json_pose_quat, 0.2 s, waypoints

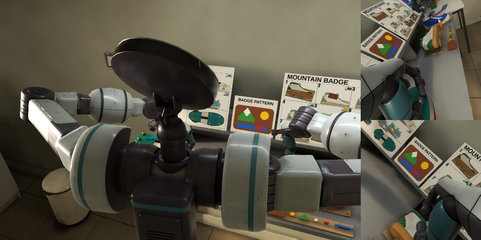R 507 -299 291, 1 -1 -100, 99 17 1, 9, tips 24 38 133, 26 79 135, 8 55 93. L 572 153 211, -1 0 -100, -33 94 0, 0, tips 16 -43 134, 35 -69 136, 9 -56 86. Base. Camera -634 -244 1216, 79 26 -56, 24 -97 -10
{"right": {"position": [0.507, -0.299, 0.291], "rotation": [0.007, 0.644, 0.765, 0.002], "gripper": 0.009, "thumb": [0.024, 0.038, 0.133], "index": [0.026, 0.079, 0.135], "middle": [0.008, 0.055, 0.093]}, "left": {"position": [0.572, 0.153, 0.211], "rotation": [0.004, 0.170, -0.986, 0.002], "gripper": 0.000, "thumb": [0.016, -0.043, 0.134], "index": [0.035, -0.069, 0.136], "middle": [0.009, -0.056, 0.086]}, "base": [0.000, 0.000, 0.000]}

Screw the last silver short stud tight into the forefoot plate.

{"right": {"position": [0.508, -0.298, 0.291], "thumb": [0.023, 0.037, 0.134], "index": [0.026, 0.080, 0.135], "middle": [0.008, 0.055, 0.092]}, "left": {"position": [0.574, 0.152, 0.209], "rotation": [0.002, 0.170, -0.985, -0.002], "thumb": [0.013, -0.045, 0.134], "index": [0.038, -0.069, 0.136], "middle": [0.009, -0.056, 0.087]}}
